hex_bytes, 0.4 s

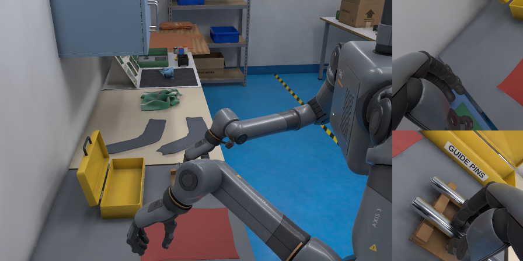R -3 710 1134, 1 100 1, -100 1 -9, 7, tips 17 34 123, 24 58 124, 6 58 124, -14 60 121. L -100 609 686, 1 100 1, 99 -1 -13, 32, tips 17 -23 124, 26 -71 125, 6 -71 124, -15 -71 121. Base. Camera 1495, 0 43 90, 100 1 0

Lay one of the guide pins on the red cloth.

80A7F77A4800800800FFF800800800800800800800800800800800800800800800800800800AB9800800800800800800800800800800800800800800800
